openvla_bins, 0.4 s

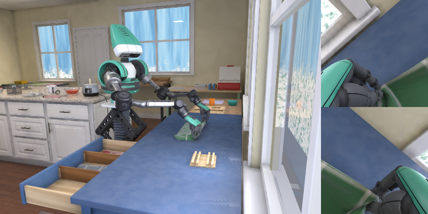R 213 177 1476, 1 98 22, 95 6 -31, 0, tips 15 40 126, 25 50 126, 7 52 127, -10 43 56, -22 42 51. L 339 99 1829, 1 98 21, -95 -6 31, 0, tips 20 -48 123, 21 -61 127, 4 -32 115, -10 -43 56, -22 -42 51. Base. Camera 1329, -3 -98 -20

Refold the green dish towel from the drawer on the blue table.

134 133 127 128 128 128 0 128 128 128 128 128 128 128 128 128 128 128 128 128 128 128 133 132 127 128 128 128 0 128 128 128 128 128 128 128 128 128 128 128 128 128 128 128 128 128 128
